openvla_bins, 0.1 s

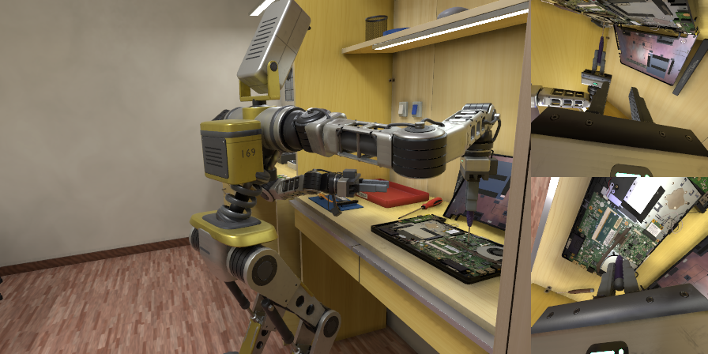R 495 66 831, 6 97 22, 40 -22 89, 13. L 336 27 982, 90 4 -43, 43 -22 88, 36. Base. Camera 399, -5 -97 -22

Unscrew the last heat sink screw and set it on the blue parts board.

129 128 128 126 84 118 1 128 128 128 128 128 128 83 128 128 128
